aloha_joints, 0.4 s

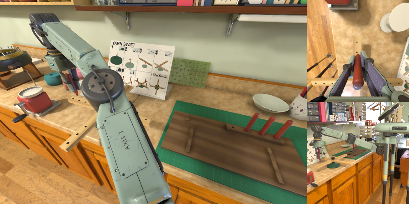R joints -42 114 -94 30 -74 109 -16, 570 563 146, 0 0 -100, 100 1 0, 14. Torso joints 618. Base. Camera 236 33 447, 74 30 -61, 38 -93 0
[-0.738, 1.991, -1.635, 0.527, -1.297, 1.901, -0.281, 0.11, 0.618, 0.000, 0.000, 0.000]

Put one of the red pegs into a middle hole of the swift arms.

[-0.717, 1.989, -1.627, 0.568, -1.289, 1.892, -0.259, 0.07, 0.618, 0.000, 0.000, 0.000]
